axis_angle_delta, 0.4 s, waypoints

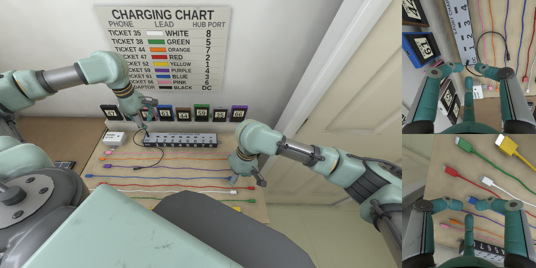R 389 32 40, 0 0 -100, -39 92 0, 25, tips 0 -21 132, 18 10 132, -18 11 133. L 377 434 153, 12 -5 -99, -72 -69 -6, 26, tips 0 21 147, 18 -11 146, -18 -11 146. Base. Head 27 50. Camera 94 38 598, 57 29 -77, 45 -89 0

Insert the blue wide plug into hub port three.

right position: -0.1 0.2 -2.3; rotation: 0.38 -0.93 -0.01 0.1; thumb: 0.0 0.0 0.0; index: 0.0 0.1 0.0; middle: 0.0 0.0 0.0
left position: 0.4 -8.4 2.2; rotation: -0.14 -0.39 -0.91 29.4; gripper: 2.5; thumb: 0.0 0.0 0.0; index: 0.0 0.0 0.0; middle: 0.0 0.0 0.0
base: 0.0 0.0 0.0
